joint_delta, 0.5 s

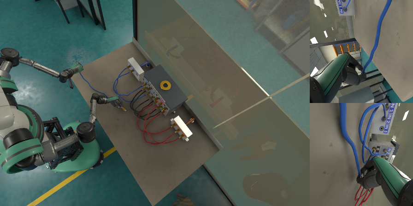R joints 79 8 -117 70 24 -81 54, 587 -103 26, 23 -78 -59, 96 29 0, 0, tips 15 36 124, 16 56 126, 6 44 66, -10 40 58, -22 41 53. L joints 55 67 -83 116 1 -81 39, 473 376 77, 14 80 -59, -98 19 1, 0, tips 15 -36 125, 17 -57 126, 7 -46 63, -10 -43 56, -22 -42 51. Torso joints 333. Base. Camera 432 -574 1354, 28 24 -93, 81 -58 9

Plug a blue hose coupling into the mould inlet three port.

R652667486845475499455500t501511497i502489496m500501498r500502498l500500499 L577509504607545550379500t501485495i502516494m500500500r500501500l500500500
